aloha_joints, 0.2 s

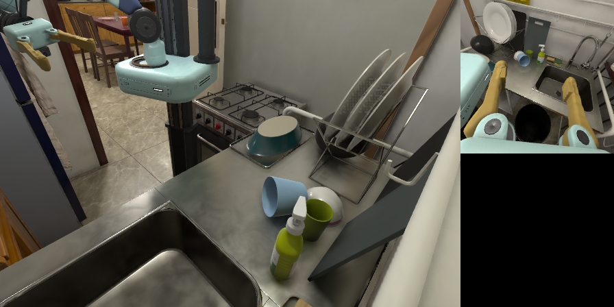R joints 46 41 94 50 108 40, 304 -18 345, 6 97 -22, 99 -9 -11, 100. Torso joints 893. Camera 698 486 493, -77 -25 -59, -34 94 5
[0.798, 0.724, 1.638, 0.864, 1.880, 0.695, 1.00, 0.893]

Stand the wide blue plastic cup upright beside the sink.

[0.798, 0.706, 1.635, 0.869, 1.893, 0.712, 1.00, 0.869]
